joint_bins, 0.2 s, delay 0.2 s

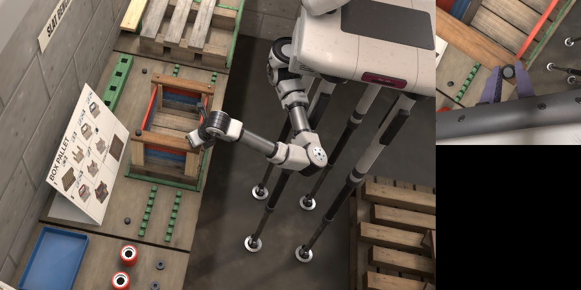R joints -117 80 67 116 72 98 42, 497 321 262, 29 -29 -91, -71 -71 0, 21. Torso joints 682. Base. Camera 413 1268 1583, 0 -59 -81, -98 -17 12

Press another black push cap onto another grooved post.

128 128 128 128 128 128 128 0 128 128 128 128
